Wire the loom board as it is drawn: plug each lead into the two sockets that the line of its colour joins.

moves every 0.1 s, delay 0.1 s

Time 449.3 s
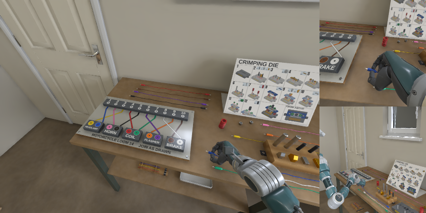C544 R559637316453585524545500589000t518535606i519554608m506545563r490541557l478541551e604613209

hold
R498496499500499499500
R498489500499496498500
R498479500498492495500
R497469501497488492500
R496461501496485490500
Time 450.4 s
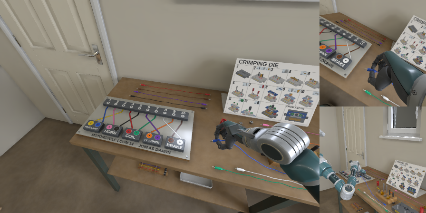C544 R558611317471596503510500599000t518535607i520554608m506545563r490543556l478541551e614600229

R495457498500484489500
R495457498501484488500
R495458497502483488500
R496458496502483488500
R496458495502483489500
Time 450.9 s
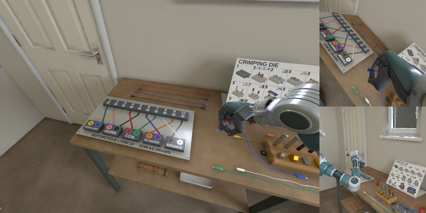C544 R557589316491600499481500598000t518535607i519554608m506545563r490543556l478541551e616589245

R496458494503484489500
R495458494504484489500
R495458494505483489500e505466513
R496458494506483490500e508458505
R497458493506484490500e507461503
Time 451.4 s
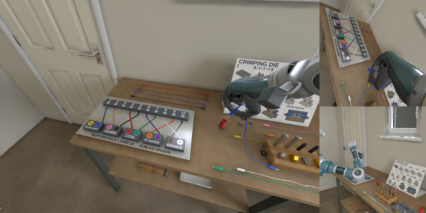C544 R557568314511599506452500588000t518535607i519554608m506545563r490543556l478541551e616574257

R497460493506484491500e502466504
R496464495506485492500e502469501
R496469496506488493500e502476500
R498476496504493496500
R498481497502496498500
